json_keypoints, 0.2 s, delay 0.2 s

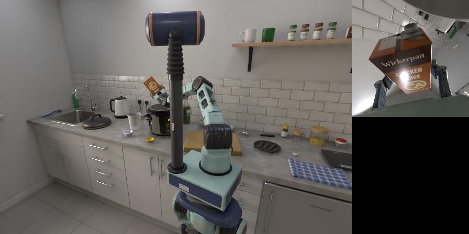R 484 751 384, 51 84 18, -63 50 -60, 90. Base. Camera -636 -264 653, 77 55 -33, 58 -81 -2
{"arm": {"points": [423.3, 649.4, 361.9, 518.3, 722.9, 416.4, 449.7, 778.2, 351.1]}, "base": [0.0, 0.0, 0.000]}

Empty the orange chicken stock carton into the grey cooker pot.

{"arm": {"points": [407.7, 678.2, 363.6, 490.3, 769.1, 404.7, 439.6, 798.3, 327.2]}, "base": [-0.1, 0.1, 0.000]}
